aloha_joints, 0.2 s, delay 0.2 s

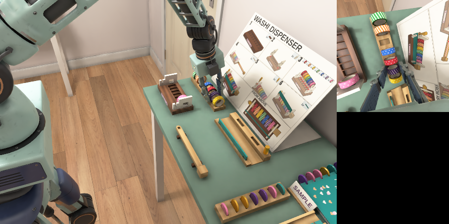R joints -11 57 12 86 -33 26 134, 636 186 45, 27 1 -96, 96 0 27, 41. Torso joints 441. Base. Camera 212 -503 672, 25 70 -67, 94 -34 0
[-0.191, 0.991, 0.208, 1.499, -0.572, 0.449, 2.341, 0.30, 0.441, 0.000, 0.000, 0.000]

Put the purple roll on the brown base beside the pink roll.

[-0.185, 0.967, 0.216, 1.508, -0.563, 0.465, 2.331, 0.27, 0.441, 0.000, 0.000, 0.000]
